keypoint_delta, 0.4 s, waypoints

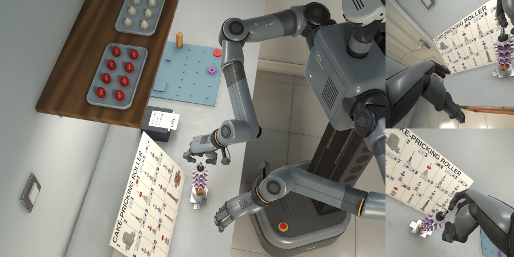R 43 1400 802, 4 100 -3, -96 5 28, 17, tips 17 23 108, 26 70 109, 6 44 74, -13 40 66. L 150 1389 599, -1 100 0, 96 1 28, 96, tips 17 13 122, 29 -106 123, 6 -107 125, -18 -107 121. Base. Camera 2437, 1 83 56, 100 -1 0

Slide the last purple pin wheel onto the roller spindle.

R504525655502501494492500508t500495500i500505500m500500500r500500499 L500500501500499500500499499 B500500500
